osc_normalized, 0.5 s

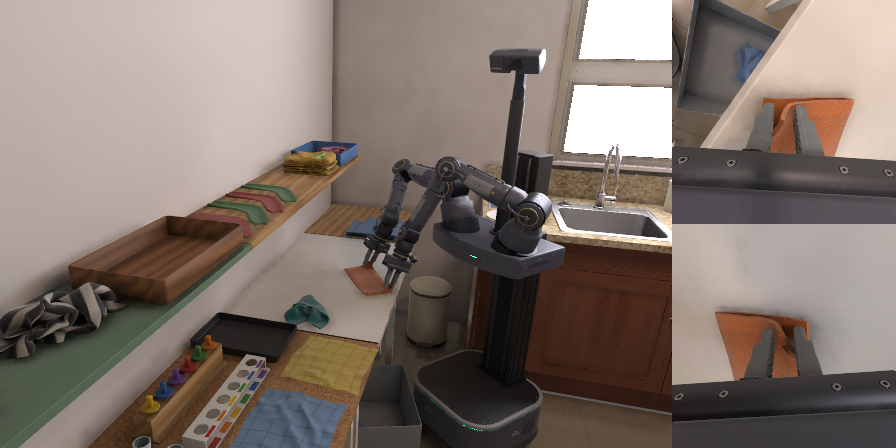R 350 -398 771, 39 -13 -91, -89 19 -40, 20. L 402 -172 771, 41 2 -91, 90 -19 40, 20. Base. Camera 1532 1277 1670, -49 -81 -33, -86 51 1

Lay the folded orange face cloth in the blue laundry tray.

[-0.116, 0.034, 0.124, 0.000, 0.000, 0.000, 0.46, -0.116, 0.014, 0.125, 0.002, -0.003, -0.003, 0.46, 0.000, 0.000, 0.000]
